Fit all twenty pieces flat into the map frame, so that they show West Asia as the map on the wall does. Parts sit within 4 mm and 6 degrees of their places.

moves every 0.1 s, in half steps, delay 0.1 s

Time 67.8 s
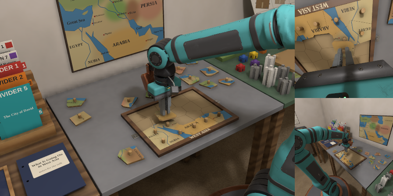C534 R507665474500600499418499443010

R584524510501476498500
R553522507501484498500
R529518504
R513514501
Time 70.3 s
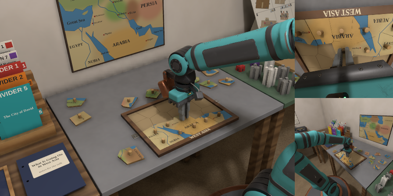C534 R522673476500600500425500434012

hold
hold
R501486498500500500506
R501466498
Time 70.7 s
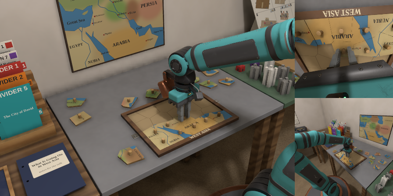C534 R521674475500600500425500434029

R508456507500502500500
R518458522
R540470548500506500500
R565482583500508500500
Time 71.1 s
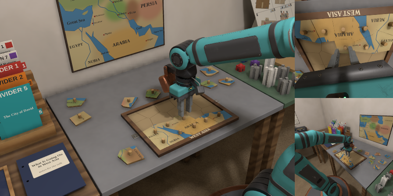C534 R523668477500600500424500434028

R588492610500512500500
R603496629500514500500
R612498638501514498500
R616500641501516498500
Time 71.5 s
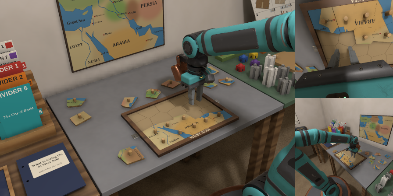C534 R535666494499600499421499439028

R618500643501514498500
R617498646501516498500
R618498646502514497500
R618498647502516497500
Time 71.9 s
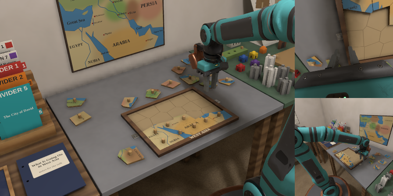C534 R553666516499600499416498446028

R613502640502514497500
R599508623501512498500
R581514597501510498500
R556516565
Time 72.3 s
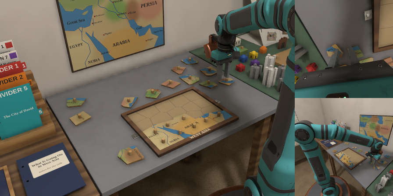C534 R569667537499600499412499452028

R536514539
R517510520
R507506508
hold
